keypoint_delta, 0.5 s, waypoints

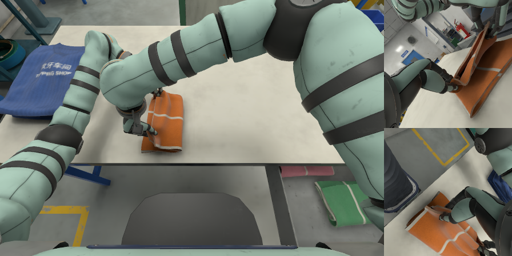R -123 430 196, 51 86 0, -86 51 0, 1, tips 11 26 105, 15 40 104, 4 40 105. L -116 430 352, 38 91 -14, -86 41 32, 1, tips 16 -28 106, 21 -42 105, 7 -41 107. Base. Head 0 53. Camera 1298, 0 89 45, 100 0 0

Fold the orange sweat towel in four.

R478526498508493500516491500t504522492i501489495m500495497 L479525507515493489505495491t498476491i495511495m497508495 B500500500
